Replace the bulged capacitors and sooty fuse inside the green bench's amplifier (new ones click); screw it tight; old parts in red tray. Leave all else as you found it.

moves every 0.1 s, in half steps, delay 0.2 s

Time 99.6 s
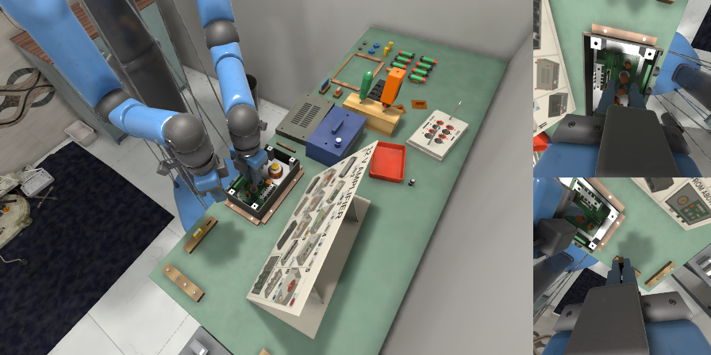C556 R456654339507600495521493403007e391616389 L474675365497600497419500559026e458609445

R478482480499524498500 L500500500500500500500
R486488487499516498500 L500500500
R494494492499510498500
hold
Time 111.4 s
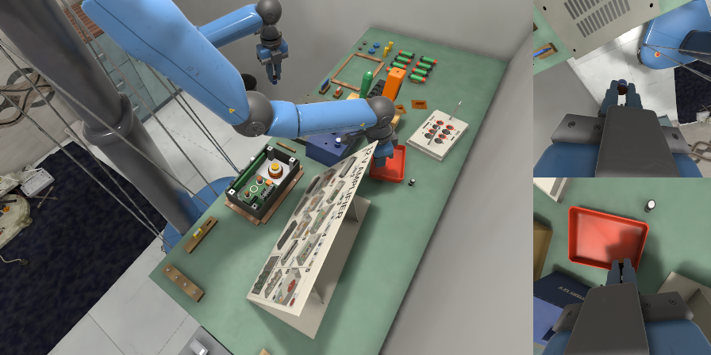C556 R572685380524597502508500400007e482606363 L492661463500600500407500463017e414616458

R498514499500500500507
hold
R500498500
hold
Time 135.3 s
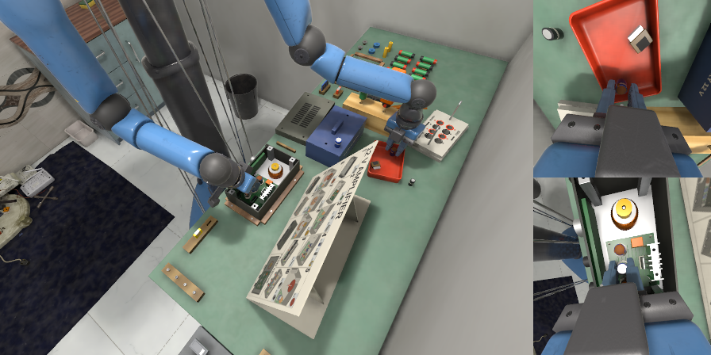C556 R473685367526590535581499441018e390616385 L588690396500600500431500572026e517609425

R500482500503500500500 L500470500
R500474500511500493500 L497452500
R500472500516500487500 L491436495500500500504
R499476502516500487500 L474428484500498500500
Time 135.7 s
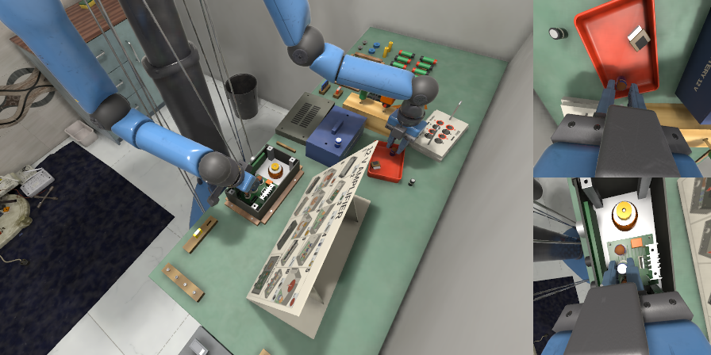C556 R473682367527589537581500441018e389616385 L588686396500600500431500572026e516609425

R499482502512500492500 L452428476500498500510
R500492500507500495500 L435434472500498503500
L422442472500496503505
L413452477500494503500
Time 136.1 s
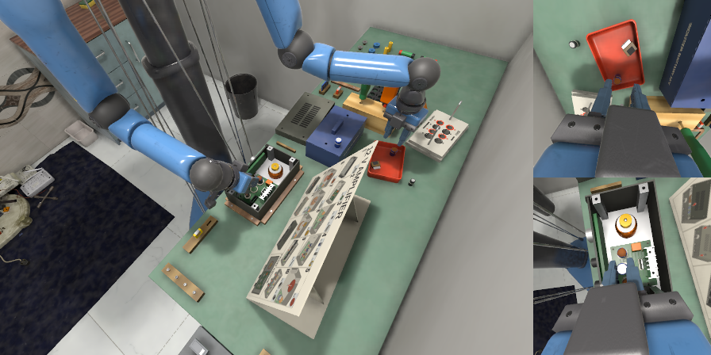C556 R473678367533583545581500441018e389616385 L581670393500600500430500571036e510611426

R500498500 L407464484500494503506
L402474487
L398484491500496500500
L396492495500494500500
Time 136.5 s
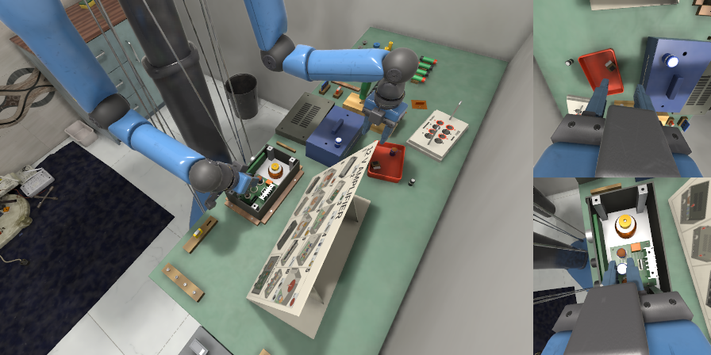C556 R473678367534582546581499441018e389616385 L562660388499600500427499568047e498615430

L396500497499494502500
L398506499500496503500
L398510499500496503503
L398514499499496502500
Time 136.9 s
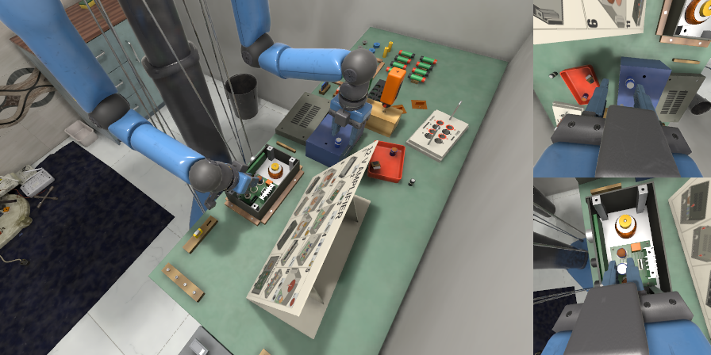C556 R473678367534582546581499441018e389616385 L540659387499600500425499566047e483616438

L399518497500494500500
L397522496500494500500
L399524494499496502500
L400524493499496502500
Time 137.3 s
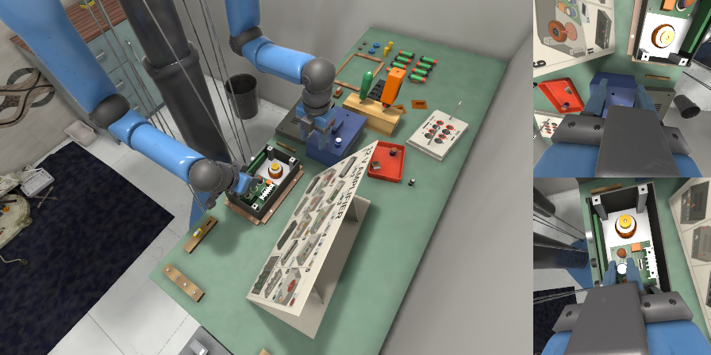C556 R473678367534582546581499441018e389616385 L517662387500600501422499563050e474615451

L401526491499494502500
L407526491499494502500
L415524490499496502500
L435520491
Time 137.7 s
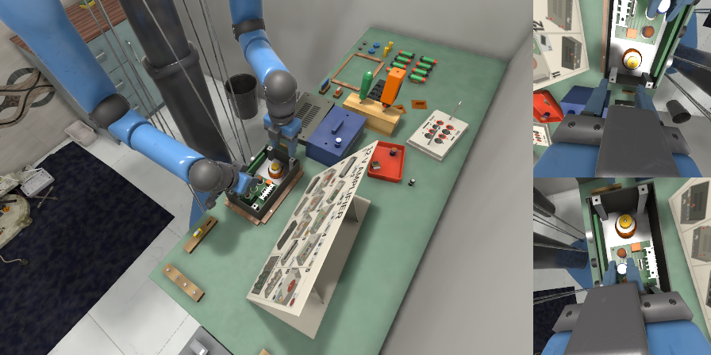C556 R473678367534582546581499441018e389616385 L496667385500600500420500560050e476613462

L458512494500498500500
L480506496
hold
hold
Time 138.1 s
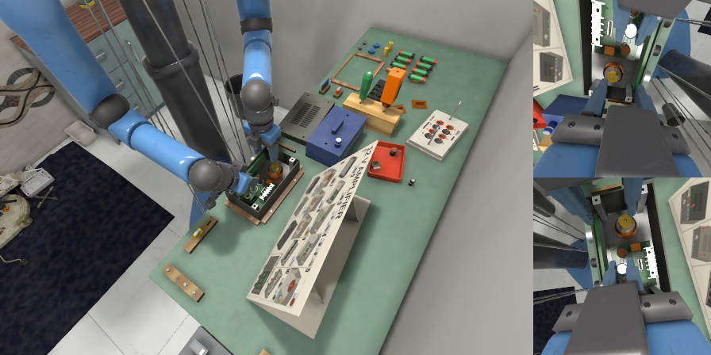C556 R473678367534582546581499441018e389616385 L484671384501600500419500558050e482613464

hold
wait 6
R498500499
hold
hold
